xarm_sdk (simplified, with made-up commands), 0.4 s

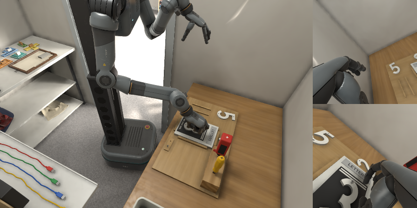R 493 -330 71, 5 -2 -100, 95 -31 5, 16, tips 17 23 108, 26 69 109, 6 44 74, -13 40 66. L 438 -27 424, 0 0 -100, -100 0 0, 96, tips 17 13 122, 29 -106 123, 6 -107 125, -18 -107 121. Base. Camera 350 -965 875, -8 70 -71, 99 12 1
right.set_servo_cartesian([493.2, -329.8, 71.0, 177.0, -0.1, 71.7])
right.set_gripper_position(146)
right.move_thumb(17.3, 23.3, 107.9)
right.move_index(26.0, 68.9, 109.4)
right.move_middle(5.6, 43.6, 74.4)
right.move_ring(-13.1, 40.2, 66.2)
left.set_servo_cartesian([437.7, -27.5, 423.8, 179.9, 0.0, -90.0])
left.set_gripper_position(850)
left.move_thumb(16.9, 12.6, 122.0)
left.move_index(29.1, -106.0, 123.5)
left.move_middle(5.6, -106.9, 124.6)
left.move_ring(-18.0, -107.0, 121.0)
base.move(0.0, 0.0, 0.0)

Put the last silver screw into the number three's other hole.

right.set_servo_cartesian([407.4, -387.9, 69.2, 177.3, -0.5, 71.8])
right.set_gripper_position(147)
right.move_thumb(17.3, 23.7, 108.2)
right.move_index(25.6, 69.0, 109.4)
right.move_middle(5.6, 43.7, 74.5)
right.move_ring(-13.3, 40.0, 66.1)
left.set_servo_cartesian([436.9, -28.1, 424.2, 180.0, 0.0, -90.0])
